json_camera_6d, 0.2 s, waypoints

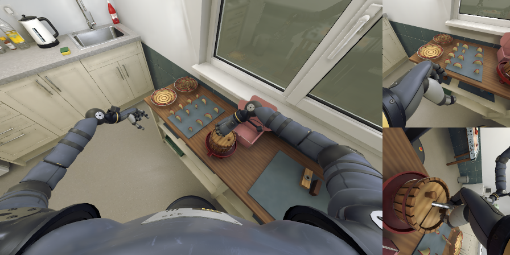R 156 19 723, -29 12 95, -70 65 -29, 4, tips 15 32 124, 16 59 126, 7 45 62, -10 43 56, -22 41 51. L -258 -30 707, 60 53 60, -13 80 -58, 42, tips 15 -7 125, 15 -85 125, 6 -43 75, -10 -40 66, -22 -39 59. Base. Camera 753, 0 -57 -82
{"right": {"position": [0.156, 0.019, 0.723], "rotation": [0.655, 0.749, 0.105, -0.699, 0.652, -0.293], "gripper": 0.004, "thumb": [0.015, 0.032, 0.124], "index": [0.016, 0.059, 0.126], "middle": [0.007, 0.045, 0.062], "ring": [-0.010, 0.043, 0.056], "little": [-0.022, 0.041, 0.051]}, "left": {"position": [-0.258, -0.030, 0.707], "rotation": [0.789, -0.271, -0.551, -0.131, 0.803, -0.582], "gripper": 0.042, "thumb": [0.015, -0.007, 0.125], "index": [0.015, -0.085, 0.125], "middle": [0.006, -0.043, 0.075], "ring": [-0.010, -0.040, 0.066], "little": [-0.022, -0.039, 0.059]}, "base": [0.000, 0.000, 0.000]}

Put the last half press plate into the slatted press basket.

{"right": {"position": [0.156, 0.020, 0.724], "rotation": [0.655, 0.748, 0.103, -0.699, 0.652, -0.293], "gripper": 0.007, "thumb": [0.016, 0.030, 0.124], "index": [0.016, 0.061, 0.126], "middle": [0.007, 0.045, 0.062], "ring": [-0.011, 0.043, 0.056], "little": [-0.021, 0.041, 0.052]}, "left": {"position": [-0.258, -0.030, 0.707], "rotation": [0.789, -0.272, -0.551, -0.131, 0.802, -0.582], "gripper": 0.029, "thumb": [0.015, -0.017, 0.125], "index": [0.015, -0.073, 0.125], "middle": [0.006, -0.043, 0.075], "ring": [-0.010, -0.040, 0.066], "little": [-0.021, -0.039, 0.059]}, "base": [0.000, 0.000, 0.000]}
